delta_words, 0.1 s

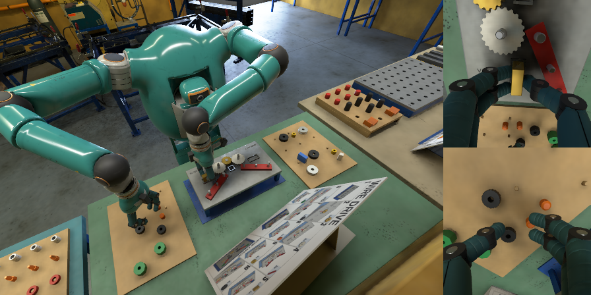R -272 585 270, 0 100 1, 33 -1 95, 29, tips 0 -24 145, 12 22 147, -12 22 147. L -90 558 388, -1 100 0, 47 1 -88, 9, tips 0 13 145, 12 -12 146, -12 -13 146. Base. Camera 650, -5 74 67, 100 7 0

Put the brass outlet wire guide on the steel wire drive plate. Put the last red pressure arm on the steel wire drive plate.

R right 0 open 1t500500500i500500500m500499500 L right 0 close 1t500501500i500499500m500499500 B500500500
